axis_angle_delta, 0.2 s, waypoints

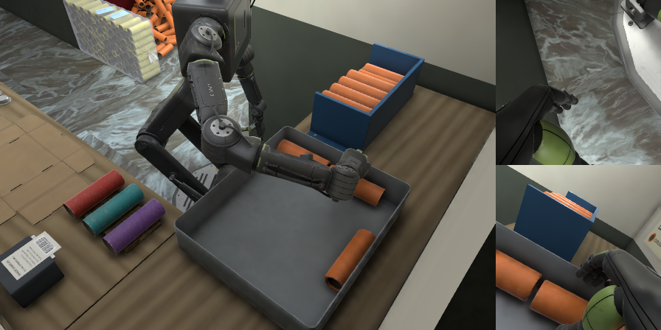R 478 -352 898, -5 41 -91, 37 86 36, 70, tips 16 4 125, 21 89 125, 4 89 125, -12 89 122, -28 91 108. L 36 343 355, -68 15 -72, -74 -9 67, 96, tips 15 12 123, 21 -106 124, 4 -106 125, -13 -107 122, -28 -104 102. Base. Camera 397 -1139 1685, -17 68 -71, 97 23 -1

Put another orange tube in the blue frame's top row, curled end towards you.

right position: 0.1 0.1 -2.8; rotation: -0.97 -0.22 0.01 0.3; gripper: 7.1; thumb: 0.0 0.0 0.0; index: 0.0 0.0 0.0; middle: 0.0 0.0 0.0; ring: 0.0 0.0 0.0; little: 0.0 0.1 0.0
left position: 0.0 0.1 -0.1; thumb: 0.0 0.0 0.0
base: 0.0 0.0 0.0
